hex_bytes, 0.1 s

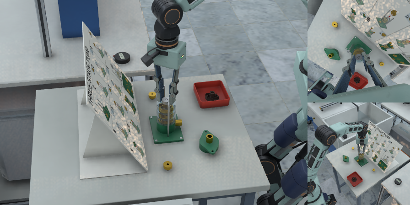R 33 925 1202, 0 100 0, -89 0 45, 25. Base. Camera 1059, 0 62 78, 100 0 0

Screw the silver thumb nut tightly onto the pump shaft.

7FA80180180380AA9FE69800800800
